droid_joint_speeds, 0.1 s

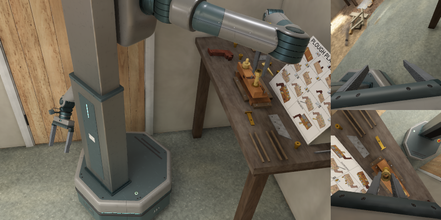R joints 87 80 -102 122 -99 78 -148, 437 -460 961, 0 0 -100, -18 98 0, 33. L joints -5 -6 127 36 128 42 101, -256 251 392, -56 -31 -77, -17 95 -26, 128. Torso joints 795. Base. Camera -753 -1030 1845, 53 51 -67, 71 -70 3

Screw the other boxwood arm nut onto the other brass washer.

[-0.04, -0.03, -0.02, -0.04, -0.03, -0.05, 0.01, 0.82, 0.00, 0.00, 0.00, 0.01, 0.00, 0.00, 0.00, 0.00, 0.000, 0.000, 0.000, 0.00]
